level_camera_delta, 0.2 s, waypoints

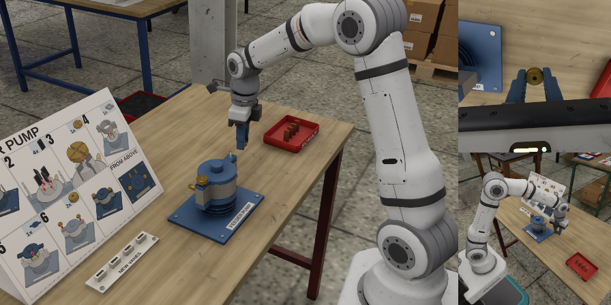R 39 626 1015, -1 100 1, 31 0 95, 24. Camera 725, 0 55 84, 100 0 0

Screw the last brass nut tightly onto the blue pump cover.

R490459466500455500476
